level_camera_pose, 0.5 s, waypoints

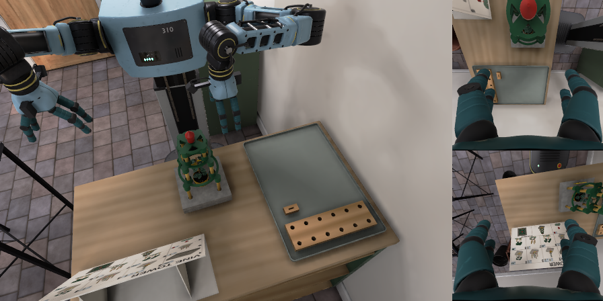R -441 505 453, 0 100 0, 99 0 16, 112, tips 19 -66 131, 19 66 131, -19 66 131, -19 -66 131. L -38 576 553, 0 100 0, -28 0 96, 112, tips 19 66 131, 19 -66 131, -19 -66 131, -19 66 131. Base. Camera 951, -5 81 59, 100 6 0
R390626363500600500599500516112t500500500i500500500m500500500r500500500 L490644388500600500472500596112t500500500i500500500m500500500r500500500 B500500500

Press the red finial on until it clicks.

done
